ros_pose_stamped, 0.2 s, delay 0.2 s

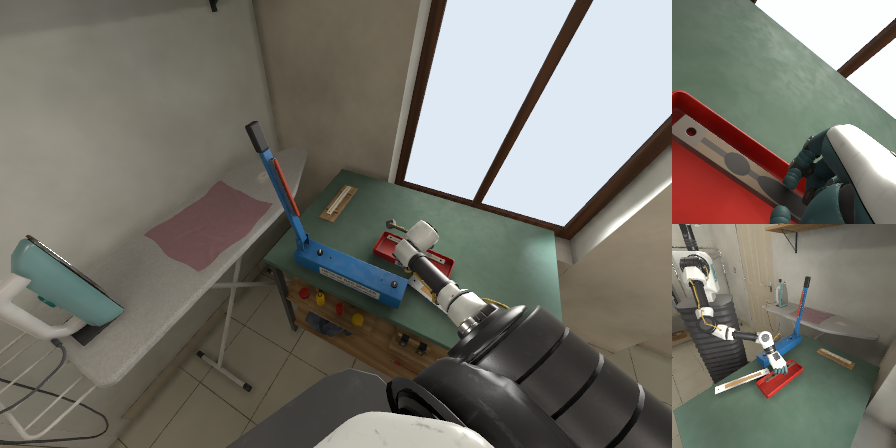R 378 -594 57, 0 0 -100, 42 -91 0, 7, tips 18 31 106, 18 62 108, 6 44 65, -10 42 57, -22 41 52. Base. Head -33 46. Camera 58 -49 792, 58 -37 -72, -54 -84 0
pose: {position: {x: 0.3781, y: -0.5936, z: 0.0568}, orientation: {x: -0.977, y: -0.215, z: -0.001, w: 0.001}}
gripper: {position: 0.0072}
thumb: {thumb_x: 0.0177, thumb_y: 0.0310, thumb_z: 0.1063}
index: {index_x: 0.0178, index_y: 0.0620, index_z: 0.1078}
middle: {middle_x: 0.0064, middle_y: 0.0444, middle_z: 0.0647}
ring: {ring_x: -0.0100, ring_y: 0.0423, ring_z: 0.0573}
little: {little_x: -0.0218, little_y: 0.0415, little_z: 0.0519}
base: {forward: 0.0000, left: 0.0000, turn_left: 0.000}
head: {pan: -0.569, tilt: 0.808}

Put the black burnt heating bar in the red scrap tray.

pose: {position: {x: 0.3792, y: -0.5920, z: 0.0194}, orientation: {x: -0.975, y: -0.220, z: 0.000, w: 0.000}}
gripper: {position: 0.0000}
thumb: {thumb_x: 0.0175, thumb_y: 0.0326, thumb_z: 0.1050}
index: {index_x: 0.0190, index_y: 0.0578, index_z: 0.1060}
middle: {middle_x: 0.0064, middle_y: 0.0444, middle_z: 0.0646}
ring: {ring_x: -0.0100, ring_y: 0.0425, ring_z: 0.0573}
little: {little_x: -0.0214, little_y: 0.0415, little_z: 0.0518}
